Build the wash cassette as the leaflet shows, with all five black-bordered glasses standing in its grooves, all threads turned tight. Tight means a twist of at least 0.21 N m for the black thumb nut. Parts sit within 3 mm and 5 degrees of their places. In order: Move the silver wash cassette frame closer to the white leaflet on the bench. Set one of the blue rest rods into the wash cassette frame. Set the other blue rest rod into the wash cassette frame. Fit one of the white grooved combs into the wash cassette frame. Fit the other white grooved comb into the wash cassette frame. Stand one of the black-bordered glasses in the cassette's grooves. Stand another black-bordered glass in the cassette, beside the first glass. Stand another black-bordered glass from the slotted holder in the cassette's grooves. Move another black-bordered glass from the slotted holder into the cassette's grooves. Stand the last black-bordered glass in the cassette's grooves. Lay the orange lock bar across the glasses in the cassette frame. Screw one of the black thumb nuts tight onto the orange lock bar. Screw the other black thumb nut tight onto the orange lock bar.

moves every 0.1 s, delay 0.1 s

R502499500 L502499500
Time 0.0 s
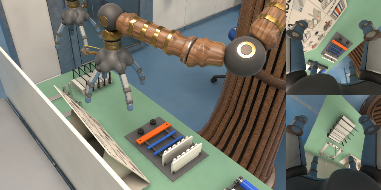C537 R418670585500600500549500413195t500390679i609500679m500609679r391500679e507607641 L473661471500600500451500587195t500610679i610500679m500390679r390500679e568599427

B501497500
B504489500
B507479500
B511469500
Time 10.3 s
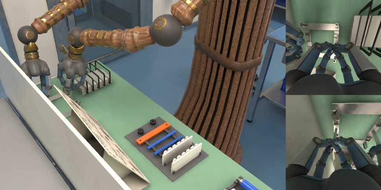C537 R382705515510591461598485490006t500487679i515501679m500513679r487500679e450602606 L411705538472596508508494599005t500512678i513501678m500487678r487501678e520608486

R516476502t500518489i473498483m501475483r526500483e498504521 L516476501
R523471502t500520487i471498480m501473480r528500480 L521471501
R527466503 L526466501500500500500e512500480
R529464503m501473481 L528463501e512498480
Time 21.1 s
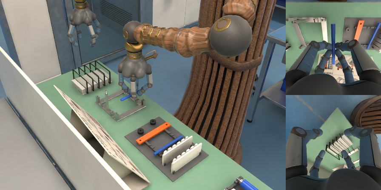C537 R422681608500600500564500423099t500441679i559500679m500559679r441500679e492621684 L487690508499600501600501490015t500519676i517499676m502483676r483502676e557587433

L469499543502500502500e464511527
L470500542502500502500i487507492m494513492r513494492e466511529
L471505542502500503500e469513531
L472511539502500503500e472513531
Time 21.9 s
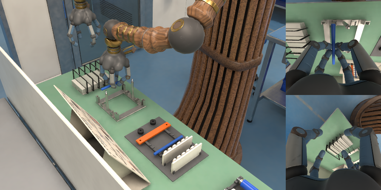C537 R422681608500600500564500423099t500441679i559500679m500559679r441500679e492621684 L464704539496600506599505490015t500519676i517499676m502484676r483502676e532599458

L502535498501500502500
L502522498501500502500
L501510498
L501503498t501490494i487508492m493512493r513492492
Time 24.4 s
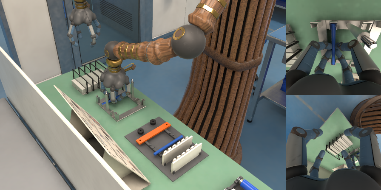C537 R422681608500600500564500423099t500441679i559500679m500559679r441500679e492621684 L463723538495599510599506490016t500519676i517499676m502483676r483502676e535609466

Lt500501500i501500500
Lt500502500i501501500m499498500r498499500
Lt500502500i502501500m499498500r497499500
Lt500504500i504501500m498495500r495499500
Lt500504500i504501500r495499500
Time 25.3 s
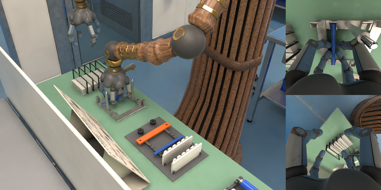C537 R422681608500600500564500423099t500441679i559500679m500559679r441500679e492621684 L463723538495599510599506490029t500525677i523499676m501476676r476501676e535609466

L505477495499500499500t500499500i499500500m499501500r500499500e497489490
L508471491498500498500t500500501i500500501m499500501r500500501e497486486
L512464484496500497500
L516460480495500495500
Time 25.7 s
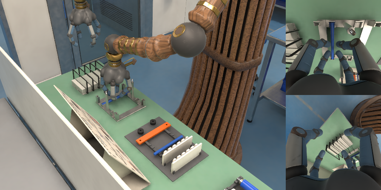C537 R422681608500600500564500423099t500441679i559500679m500559679r441500679e492621684 L465714536496600508599505490032t500526678i525500678m500475678r474500678e535604461

L521464474494500495500
L526473468493500495500e505479477
L529484463494500494500e509482478
L531493460494500494500e514486479
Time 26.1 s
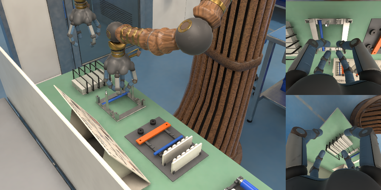C537 R422681608500600500564500423099t500441679i559500679m500559679r441500679e492621684 L474699525502600499599498490034t500527679i527500679m500474679r473500679e537596450

L532499459494500495500e517488480
L532500459494500495500e517488481
L532500460494500495500e517488482
L532500460494500495500e518488482
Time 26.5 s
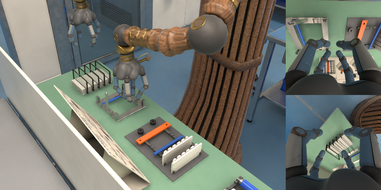C537 R422681608500600500564500423099t500441679i559500679m500559679r441500679e492621684 L487697507509599491599490490034t500527679i527500679m500474679r473500679e545590441

L532502460494500495500e518489484
L531505460494500495500e517489485
L530510461494500495500e515492488
L530515462494500495500e514495491
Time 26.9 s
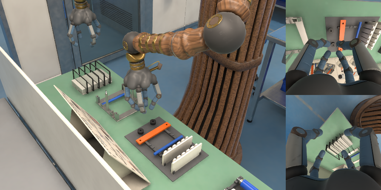C537 R422681608500600500564500423099t500441679i559500679m500559679r441500679e492621684 L501698489515597483598483491034t500527679i527500679m500474679r473500679e554585433

L529520464494500496500e512499495
L527523466494500496500e510502497
L526524468494500496500e508504499
L523522471495500496500e506504500
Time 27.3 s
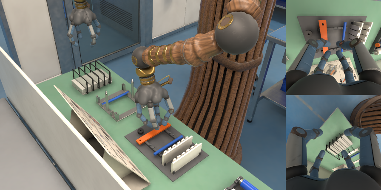C537 R422681608500600500564500423099t500441679i559500679m500559679r441500679e492621684 L513707473522594474597476493033t500527679i527500679m500474679r473500679e560584430

L517516479496500497500
L511510487
L506505494499500499500
hold
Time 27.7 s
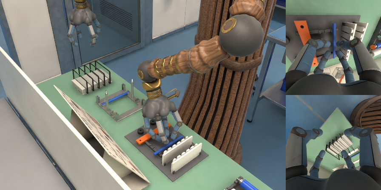C537 R422681608500600500564500423099t500441679i559500679m500559679r441500679e492621684 L521714463526592469596471495033t500527679i527500679m500474679r473500679e563585429

hold
hold
hold
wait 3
L502506499
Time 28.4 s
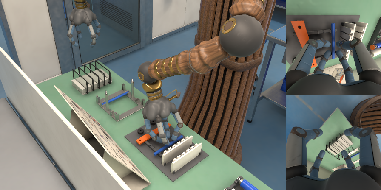C537 R422681608500600500564500423099t500441679i559500679m500559679r441500679e492621684 L521715463526591469595471495033t500527679i527500679m500474679r473500679e563585430

L503512496500500501500
L504513495e510513504
L504511495t500497500i497500500m500503500r503500500e516518506
L504508498t500492500i495500500m500508500r508500500e511514505
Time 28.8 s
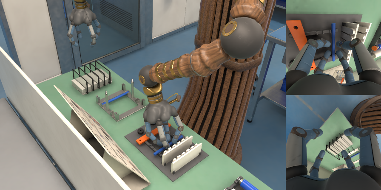C537 R422681608500600500564500423099t500441679i559500679m500559679r441500679e492621684 L522719461526591469596471495033t500527679i527500679m500474679r473500679e565588431

L503504498i494500500m500505500r510500500
L501501500t500495500i494500500m500506500r506500500
Lt500500499i495500500m500501500r501500500
Lt500495497i493500496m500508496r507499496
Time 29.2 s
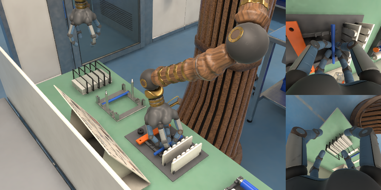C537 R422681608500600500564500423099t500441679i559500679m500559679r441500679e492621684 L523721460526592469596471495022t500520679i521500679m500479679r480501680e569592432

Lt500489494i487500491m500515491r516499491
Lt500485492i481500488m500520488r521499487
Lt500491495i489501493m498513493r513499492
Lt500492496i490503494m497511494r511498494
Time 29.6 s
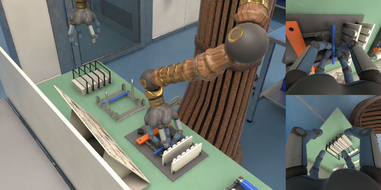C537 R422681608500600500564500423099t500441679i559500679m500559679r441500679e492621684 L523721460526592469596471495015t500518678i518498677m502482677r484502677e569592432

Lt500491495i488504493m496513493r512497493
L500498501t500489494i485504491m496516491r515497491
L498493504t500492496i490504495m495511495r510497495
L494487509500499501500i489504494m495512494r511496494
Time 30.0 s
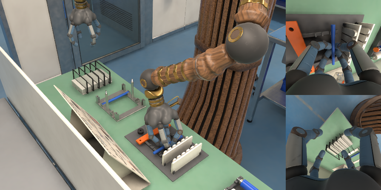C537 R422681608500600500564500423099t500441679i559500679m500559679r441500679e492621684 L523721460526592469596471495015t500518677i518498677m502483677r484502677e569592432

L487481519501499502500i490505495m495511494r510496495
L481477528503500502500
L476475534504501503500i490506495r511495494
L474475537504500504500t500491495i487506493m495513493r513495493e482499506
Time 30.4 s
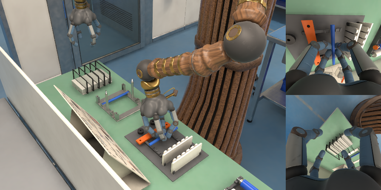C537 R422681608500600500564500423099t500441679i559500679m500559679r441500679e492621684 L517714468523593471596474495015t500518678i518498677m501483677r483502678e566591432

L472480540505500504500t500489494i485506492m495515492r515495492e479502509
L471487541505500504500t500488493i484506490m495517490r517495490e477507514
L471494542504500504500i484507491
L470497542504500504500t500490495i487507493m494513493r513494493
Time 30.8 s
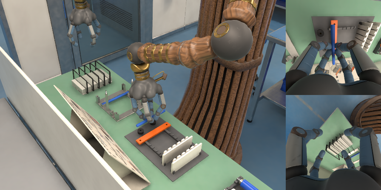C537 R422681608500600500564500423099t500441679i559500679m500559679r441500679e492621684 L504705486518596477598480493015t500517678i518498677m501483677r484502677e558592436

L470499543505501504500t500492496i489507495m494511494r511494494
L470500542505501504500i489508494e475512523
L470504542505500504500e475512524
L471510540505500505500r511493493e479514526
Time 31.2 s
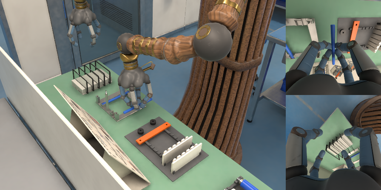C537 R422681608500600500564500423099t500441679i559500679m500559679r441500679e492621684 L490705504513598483598485491015t500518678i518499677m501483677r484502678e547598445

L476519534505500505500t501489494i487508492m493513492r513493492e485515526
L481525528504500504500t501488493i485508491m493515491r515493491
L488523518503500504500t501487493i484508491m493516491r516493491
L493516510i484509491
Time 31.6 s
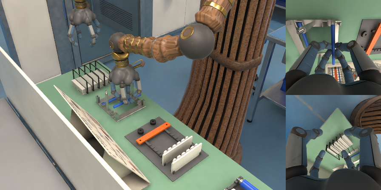C537 R422681608500600500564500423099t500441679i559500679m500559679r441500679e492621684 L478713520509599490599490491015t500518678i518499677m501483677r484502677e539604457

L498508504502501502500t501488493
L500502500t501490494i487510492m492513492r513492492
Lt501491495i489509494m492511494r511492494
Lt501492495i490509494m492510494
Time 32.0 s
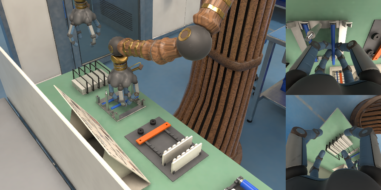C537 R422681608500600500564500423099t500441679i559500679m500559679r441500679e492621684 L476717523506599492599493490015t500517678i518499677m501483677r484502677e539607460

Lt501491495r511492494
Lt501491495
hold
L502499499
hold
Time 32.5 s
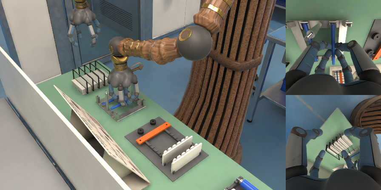C537 R422681608500600500564500423099t500441679i559500679m500559679r441500679e492621684 L476717523506600492599493490015t500518678i518499677m501482677r483501678e539607460

hold
hold
L501503499500500499500
L501507499501500498500
